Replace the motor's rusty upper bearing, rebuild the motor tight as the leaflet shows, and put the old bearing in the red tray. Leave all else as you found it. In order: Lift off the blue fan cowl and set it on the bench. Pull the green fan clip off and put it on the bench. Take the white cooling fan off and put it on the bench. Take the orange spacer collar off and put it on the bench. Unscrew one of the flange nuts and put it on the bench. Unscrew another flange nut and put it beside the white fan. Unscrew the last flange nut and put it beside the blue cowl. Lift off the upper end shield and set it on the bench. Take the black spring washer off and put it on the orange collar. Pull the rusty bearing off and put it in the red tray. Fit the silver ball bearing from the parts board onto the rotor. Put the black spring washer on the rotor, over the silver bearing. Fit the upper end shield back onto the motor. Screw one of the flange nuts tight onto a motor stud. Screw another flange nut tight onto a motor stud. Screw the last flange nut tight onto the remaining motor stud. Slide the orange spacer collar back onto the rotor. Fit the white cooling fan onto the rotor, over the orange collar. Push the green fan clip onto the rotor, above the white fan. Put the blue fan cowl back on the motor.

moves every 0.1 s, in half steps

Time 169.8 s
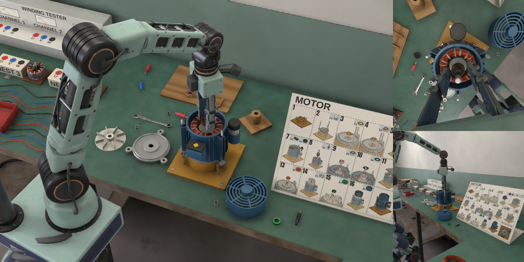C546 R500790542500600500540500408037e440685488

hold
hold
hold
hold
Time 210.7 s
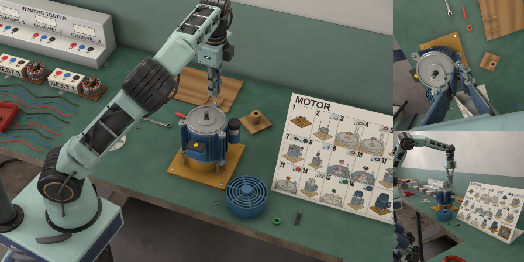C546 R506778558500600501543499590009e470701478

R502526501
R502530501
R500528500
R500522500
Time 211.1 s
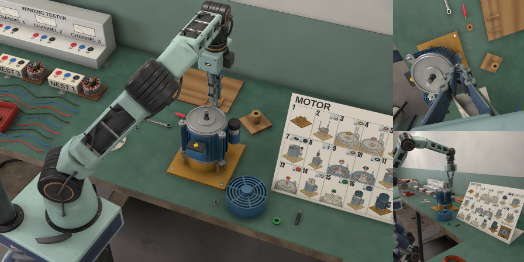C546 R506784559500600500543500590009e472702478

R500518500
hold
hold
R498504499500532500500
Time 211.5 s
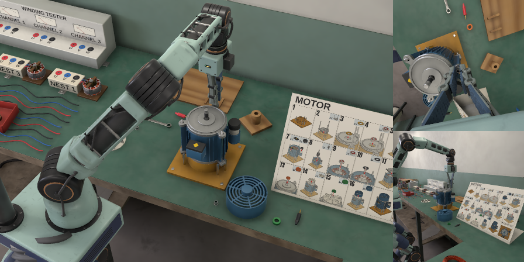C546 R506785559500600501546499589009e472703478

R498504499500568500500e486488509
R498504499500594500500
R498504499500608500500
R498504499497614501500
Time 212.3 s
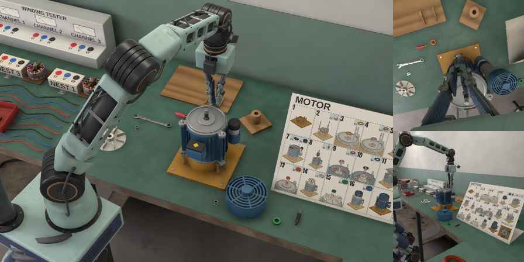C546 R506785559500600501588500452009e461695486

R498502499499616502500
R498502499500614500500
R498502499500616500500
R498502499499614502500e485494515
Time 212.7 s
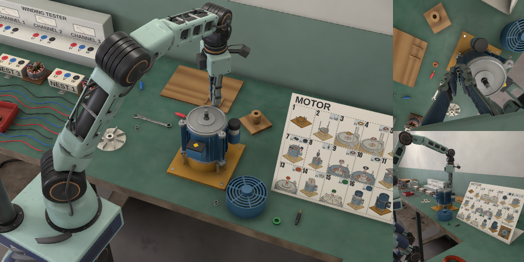C546 R507785559500600501520501402009e456693490

R498502499499614502500
R498502499500614500500
R498502499500616500500
R498502499499614502500e489498512
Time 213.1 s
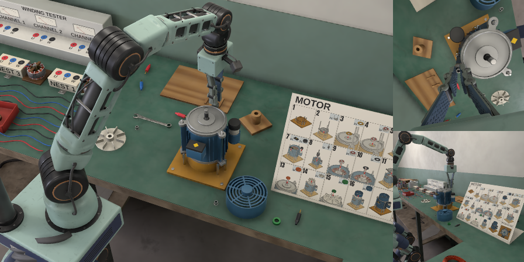C546 R507785559500600501439501421009e452692493

R498502499499612502500
R498502499500600500500
R498502499500582500510
R500502500499548502507
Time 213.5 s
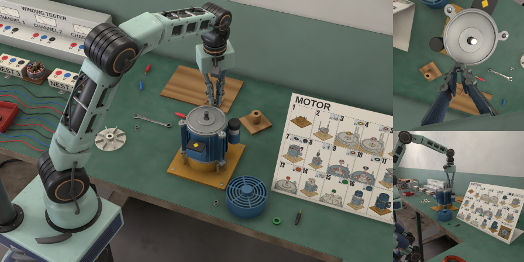C546 R506785559500600501403501477014e449691495

R500502500
R502502501500502500500
R500498500500494500500
R500498500500464500500
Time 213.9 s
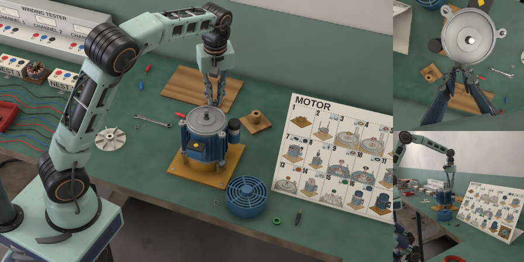C546 R506786559500600501403500475016e450691496

R500500500500432500500
R500500500500406500500e515502485
R500500500500390500500
R503500499500384500500
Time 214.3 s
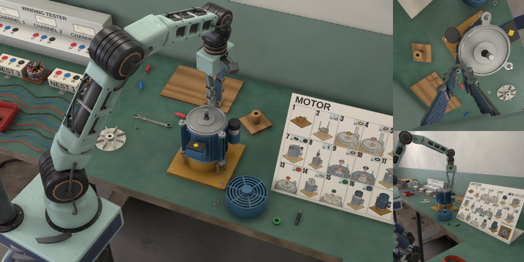C546 R506786559500600500446500416016e452692493

R500500500500384500500e517506482
R500500500500384500500
R500500500500384500500
R499500502500382500500
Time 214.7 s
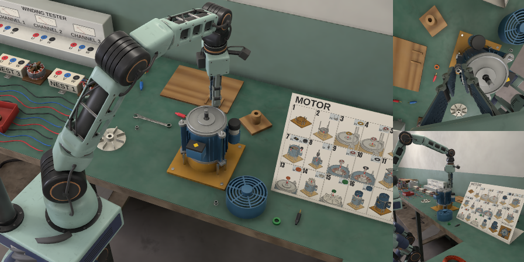C546 R506785559500600500531500405016e456693490

R500500500500382500500e525510479
R500500500500382500500
R501502498500382500500
R500500500500384500500
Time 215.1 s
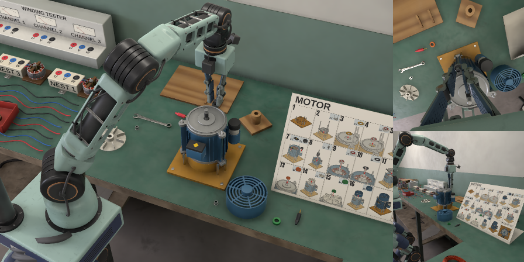C546 R506786559500600501594500465016e461695486

R500500500499384502500e528518481
R500500500499386502500
R500502500500384500500
R500500500500384500500e532522478
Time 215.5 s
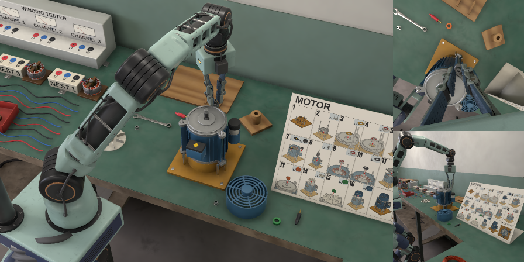C546 R506786559500600500587500550016e466698482

R500500500500386500500
R502502501500396500500
R500500500500414500484
R500500500500452500500
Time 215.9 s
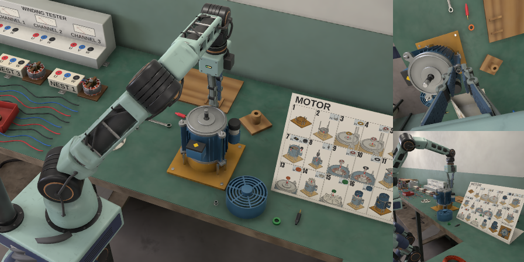C546 R506785559500600500534500594014e472703478

R500500500500484500500
hold
hold
hold
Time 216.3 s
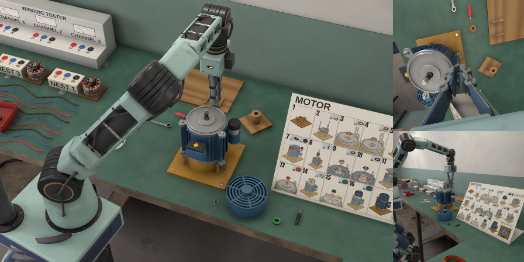C546 R507785559500600500531500595009e473703478

R498500499500506500500
R498500499500534500500e496496503
R498500499500568500500
R498500499500596500500
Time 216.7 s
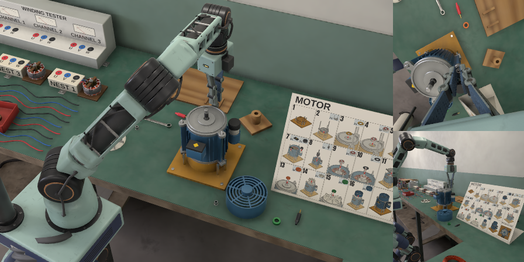C546 R507785559500600500563500578009e471702479

R498500499500612500500
R498500499500614500500
R498500499500616500500e474484518
R500500500500618500500
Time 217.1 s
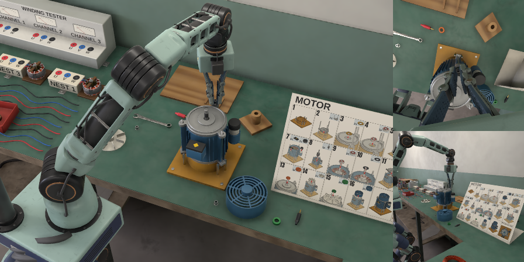C546 R506786559500600501600500502009e465697483

R500500500500618500500
R500500500500616500500
R500500500500616500500
R500500500500618500500e483490516
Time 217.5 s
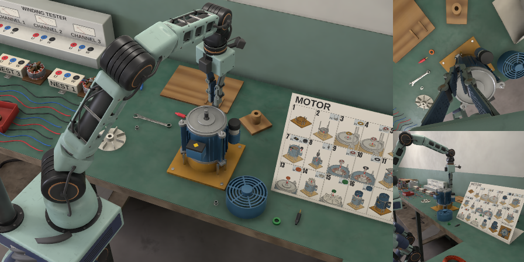C546 R506786559500600501564500423009e459694488

R500500500500618500500
R500500500500616500500
R500500500500618500500
R500500500500618500500
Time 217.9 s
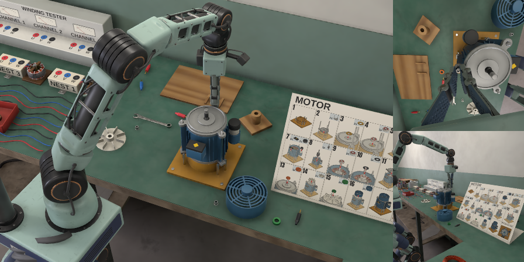C546 R506786559500600501480501402009e454692491

R500500500500616500500e487496511
R500500500500616500500
R500500500500614500500
R500500500500602500500
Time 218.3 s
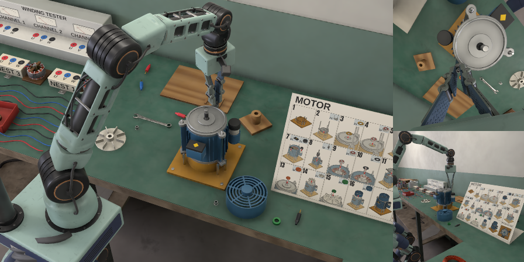C546 R506786559500600501413501451009e451691494

R498500499500586500510
R498500499498550499507
hold
hold
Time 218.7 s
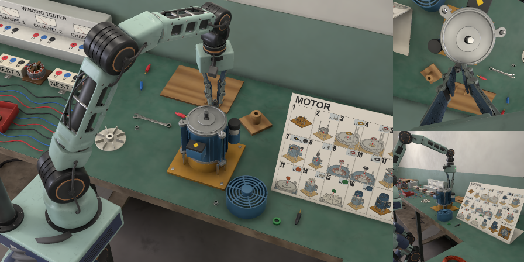C546 R506786559501600500402501480016e449691496

hold
hold
R500500500500466500500
R500500500502428501500e514504487
R501500498501402503500
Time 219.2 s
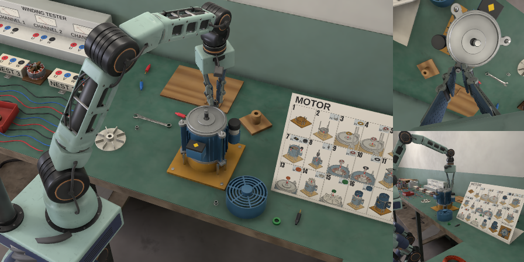C546 R506786559500600501411501455016e450691495

R503500499500390500500
R501500503500386500500
R500500500500384500500e520506484
R500500500500382500500
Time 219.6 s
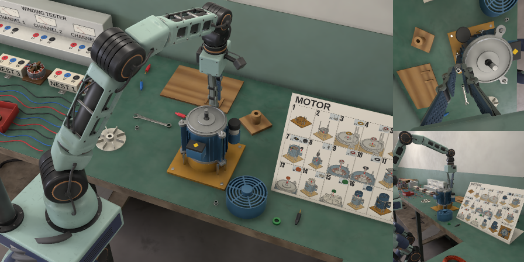C546 R506786559500600501476501403016e454692492

R500500500500384500500
R500500500500382500500e521508482
R501500498500382500500
R501502498500382500500
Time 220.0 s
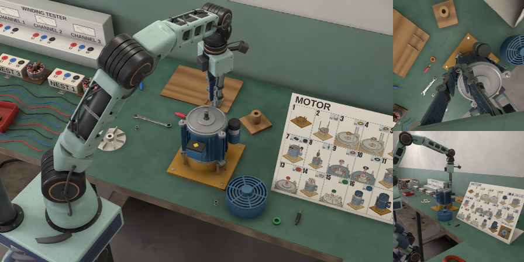C546 R507786558500600501561500421016e458694488

R499502502500384500500e526512482
R500500500500384500500
R501500498500384500500
R500500500500382500500e528518481
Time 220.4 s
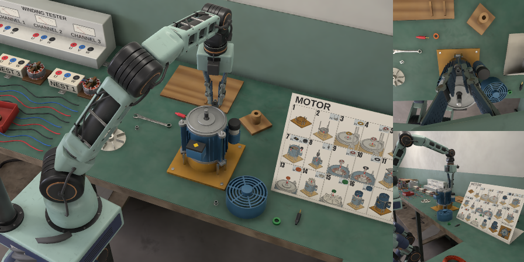C546 R506786559500600501600500497016e463696484

R500500500500384500500
R500500500500384500500
R497500501498386499500e533526481
R499502502500398500500
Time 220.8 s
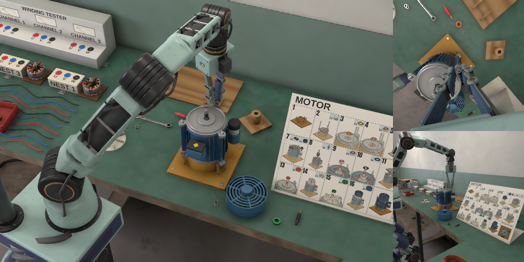C546 R506786559500600500566499575016e470701480

R503502499499416502484
R501500498500452500500
R499500502500484500500
hold
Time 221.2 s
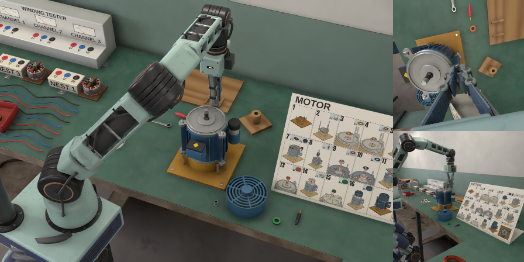C546 R507786559500600501531499595010e473704478

hold
hold
R498500499500506500500
R498500499500536500500
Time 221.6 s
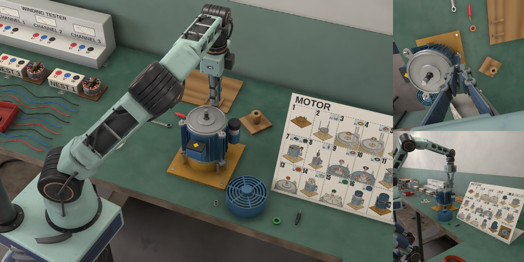C546 R507786559500600500533499594009e473704478

R498500499500568500500
R498500499500594500500
R498500499500610500500e474480518
R498500499500618500500
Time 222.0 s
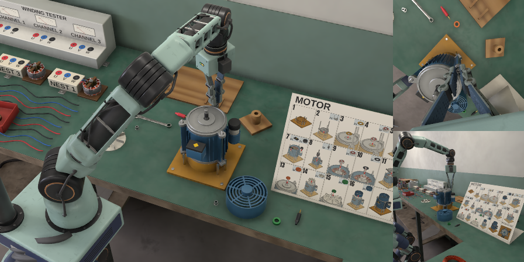C546 R506786559500600500584500554009e468699481

R500500500500618500500
R500500500500616500500
R500500500500618500500e477486517
R500500500500618500500
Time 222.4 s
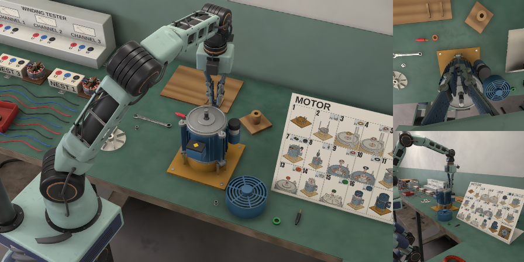C546 R506786559500600500595500468009e462696485

R500500500500616500500
R500500500500614500500
R500500500500618500500
R500500500500618500500e484494514
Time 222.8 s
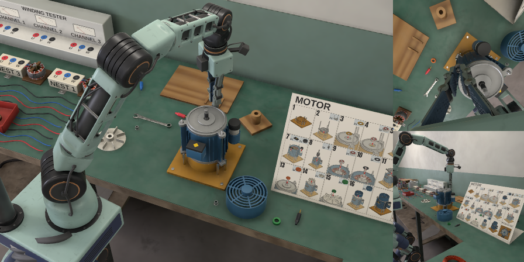C546 R506786559500600501536501407009e456693490

R500500500500618500500
R500498500500616500500
R500498500500616500500
R500498500500616500500
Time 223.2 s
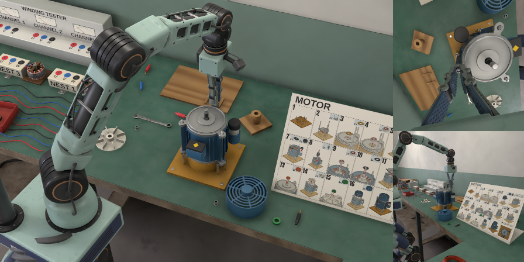C546 R506786559500600501450501414009e453692493

R500498500500614500500e487496511
R498498499500602500500
R498498499500584500510
R498498499498548499507
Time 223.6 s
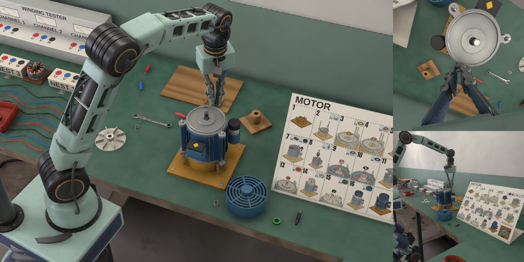C546 R506786559500600501404500473009e450691496

hold
R501500498500502500500
R501502498500494500500
R500500500500464500500
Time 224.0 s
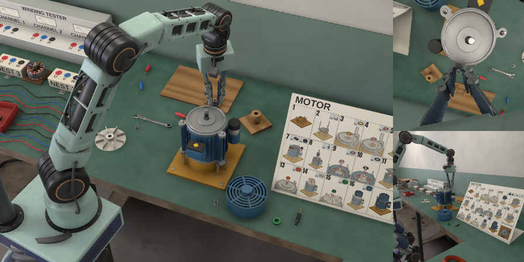C546 R506786558500600501402500478016e449691496

R499500502500432500500
R500500500500406500500e517504484
R500502500500390500500
R501502498499384502500
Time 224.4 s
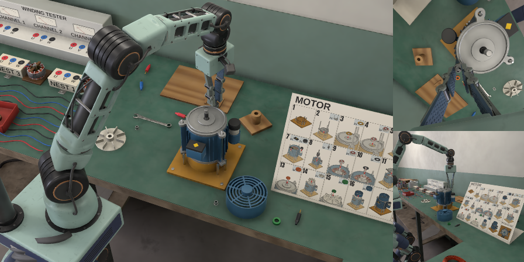C546 R506786559500600501436501423016e452692493

R500500500499382502500
R502500501500384500500
R500500500500384500500e519506481
R500500500500384500500
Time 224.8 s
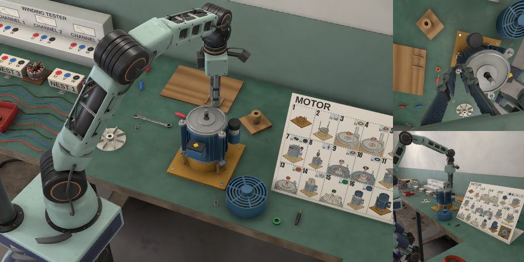C546 R506786559500600500520500402016e456693490

R500500500502384501500
R500500500500384500500
R500500500500384500500e526514480
R500500500500382500500
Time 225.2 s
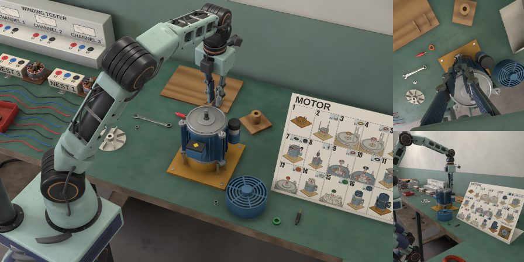C546 R506786559500600501589500454016e460695486

R503500499500382500500
R500500500500384500500e528518481
R500502500500384500500
R500502500500384500500
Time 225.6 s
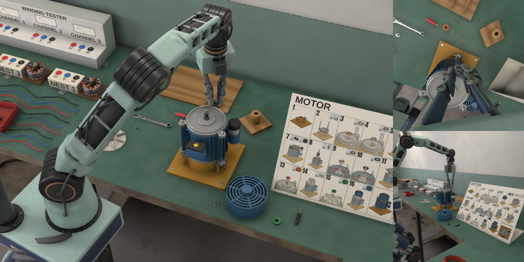C546 R507786559500600501592500540016e466699482

R499500502498386499500e533524481
R500500500500398500500
R501500498500416500484
R500500500500450500500
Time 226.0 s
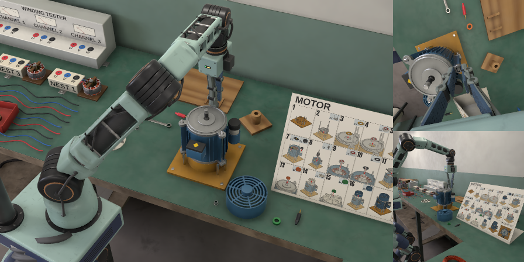C546 R507786558500600501538499593015e473703478

hold
hold
hold
hold
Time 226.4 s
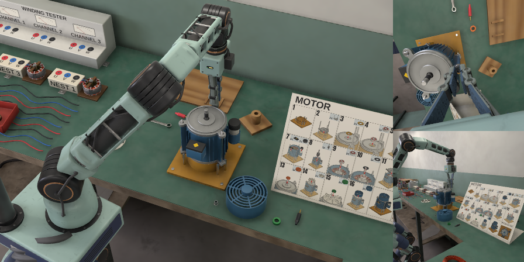C546 R506786559500600501531499595009e473704478

hold
hold
R500502500500534500500
R500502500500572500500
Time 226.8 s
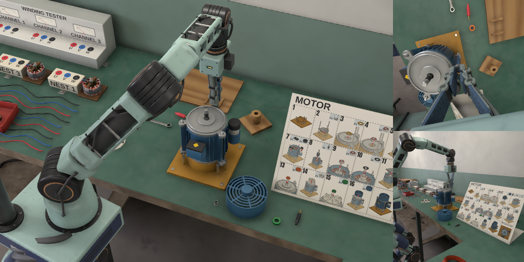C546 R506786559500600501541499591009e472703478

R500502500500596500500
R498502499500608500500e475480516
R498502499500614500500
R500502500500616500500
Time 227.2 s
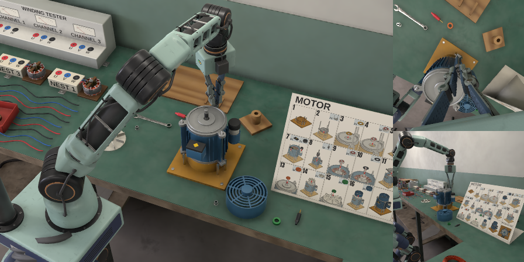C546 R506786559500600501594500534009e466698482

R500500500499618502500
R500500500500616500500e476488519
R498500499500618500500
R500500500500616500500
